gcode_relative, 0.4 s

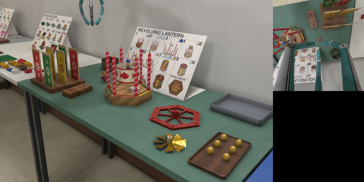R 599 -278 306, 0 0 -100, 87 49 0, 31, tips 0 -22 199, 19 11 200, -19 11 199. Base. Camera -477 -921 448, 87 34 -36, 37 -93 1

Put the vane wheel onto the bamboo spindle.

G91 G1 X-52.0 Y-56.3 Z-18.5 A0.1 B0.1 C0.5 S36.7
M100 (index) 0.9 0.1 0.0
